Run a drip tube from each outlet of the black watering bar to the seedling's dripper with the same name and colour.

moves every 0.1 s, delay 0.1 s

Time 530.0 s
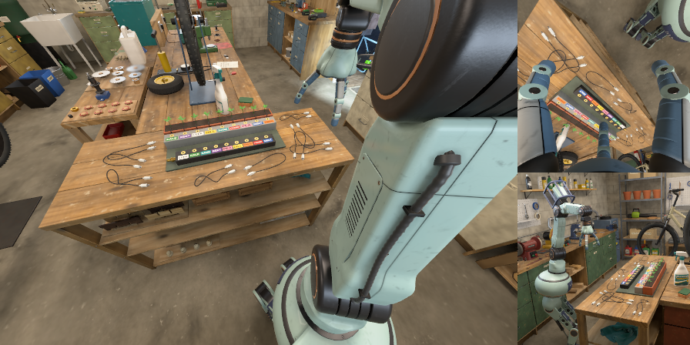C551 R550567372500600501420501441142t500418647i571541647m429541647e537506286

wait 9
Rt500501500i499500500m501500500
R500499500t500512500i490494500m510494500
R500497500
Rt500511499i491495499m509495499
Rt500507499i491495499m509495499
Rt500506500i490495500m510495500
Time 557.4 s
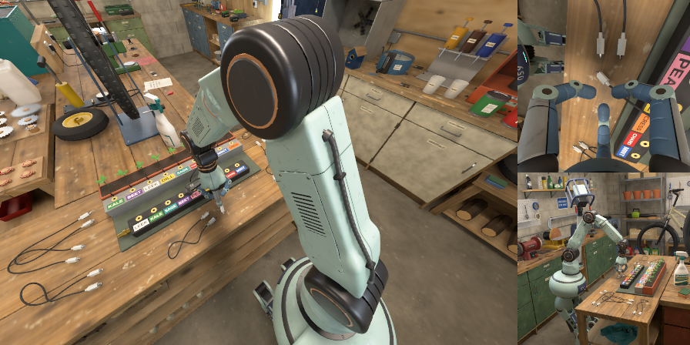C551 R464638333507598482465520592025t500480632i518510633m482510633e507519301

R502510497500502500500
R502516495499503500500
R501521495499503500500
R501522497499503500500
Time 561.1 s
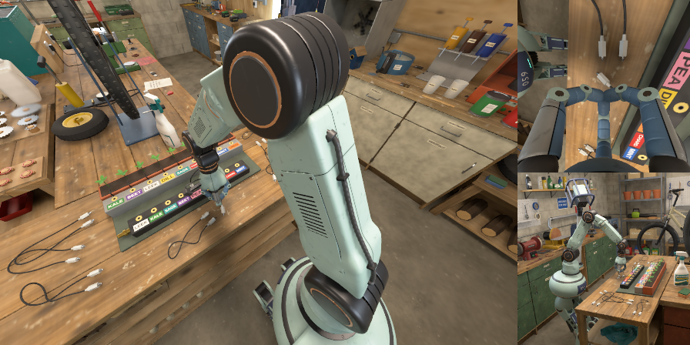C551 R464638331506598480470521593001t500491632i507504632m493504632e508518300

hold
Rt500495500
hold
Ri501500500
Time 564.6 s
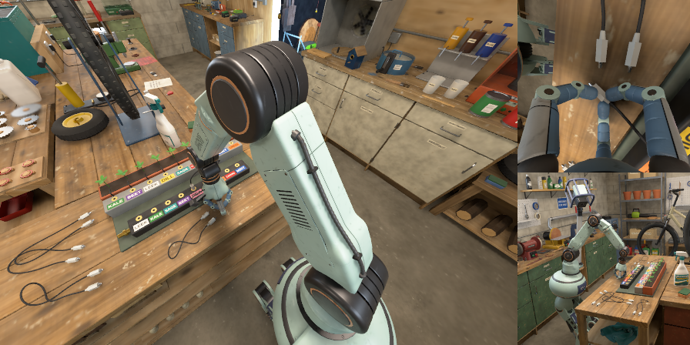C551 R465653330510597477461525588012t500483632i510505632m488507633e500526307

Rt500503499i495498496m507497496
Ri494497495m507496495
Ri493497495m508496495
Rt500502499i492497494m509496494
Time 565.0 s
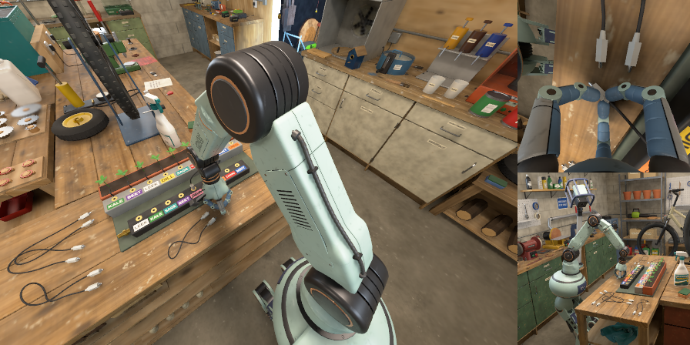C551 R465653330510597477461525588010t500486630i511505632m488506633e500526307

R500500500t500503500i491497494
R500497500i490496493m510496493
R500491500t500503500m511496493
R500483500t500503499i489495492m511495492
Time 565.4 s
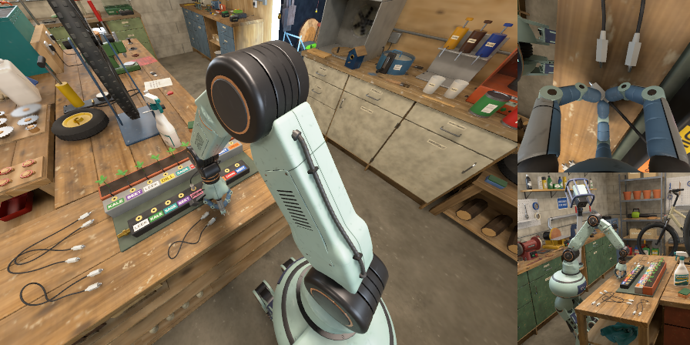C551 R465652330510597477461525588009t500487630i510505632m489506632e501525306

R500477500t500506497m511494492
R500472499
R500474500
R500481500i490495493
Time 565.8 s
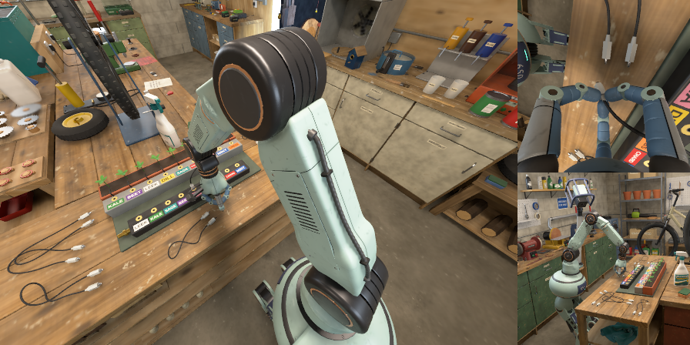C551 R465643330510597477461525589008t500487631i510505632m490505632e505521303

R500489500t500505497
hold
R500499500
hold
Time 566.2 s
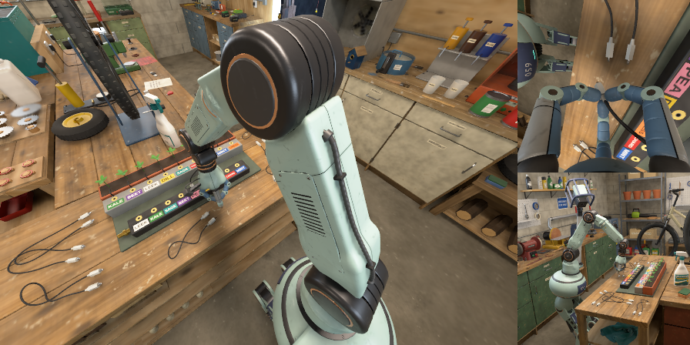C551 R465637330510597477461525588008t500487631i510505632m490505632e507519300

hold
hold
hold
R500499500
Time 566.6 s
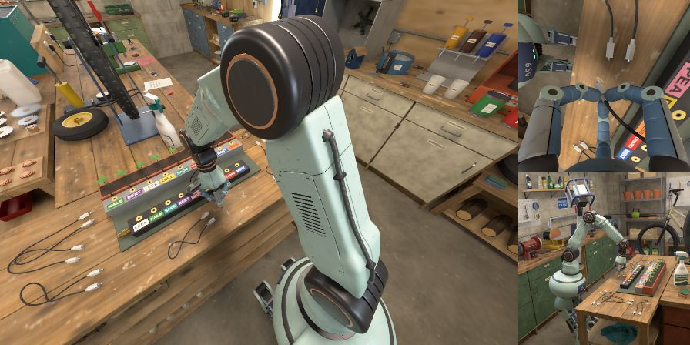C551 R465637330510597477461525588008t500487631i510505632m490505632e507519300

R500493500
R499485501501499502500
R498474505503494507500
R497465510504488512500
